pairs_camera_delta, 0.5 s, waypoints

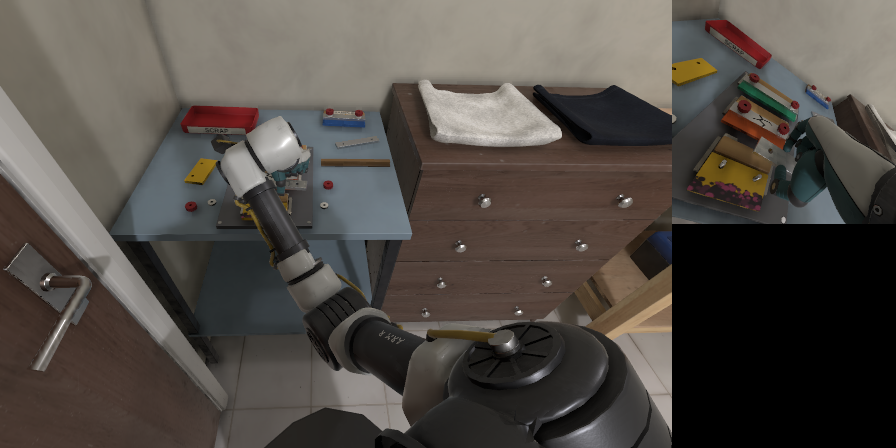R -119 -91 735, -7 62 78, 7 -78 63, 12, tips 18 27 108, 18 64 108, 7 45 63, -10 43 57, -22 42 51. Base. Head -39 44. Camera 556, 4 -68 -73

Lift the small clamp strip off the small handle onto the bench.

position x=+166 y=-52 z=+73 rotation rx=-3.6 ry=+14.6 rz=+16.4 grip=-12 thumb thumb_x=+0 thumb_y=+8 thumb_z=-4 index index_x=+1 index_y=-9 index_z=-4 middle middle_x=+0 middle_y=+0 middle_z=+1 ring ring_x=+0 ring_y=+0 ring_z=+0 little little_x=+0 little_y=+0 little_z=+0 | base forward=+0 left=+0 turn_left=+0.0 | head pan=+0.1 tilt=+0.0
